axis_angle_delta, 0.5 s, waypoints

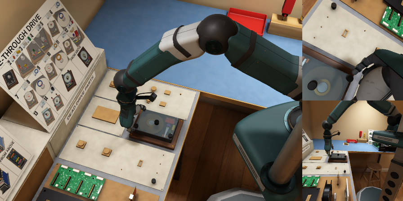R 385 422 87, 37 -47 -80, -49 63 -60, 49, tips 15 3 125, 15 90 125, 6 44 74. Base. Camera -340 606 1145, 59 -19 -79, -31 -95 0

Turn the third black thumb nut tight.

position: 0.5 1.2 -0.1; rotation: 0.00 0.00 1.00 65.7; gripper: 4.9; thumb: 0.0 0.0 0.0; index: 0.0 0.0 0.0; middle: 0.0 0.0 0.0
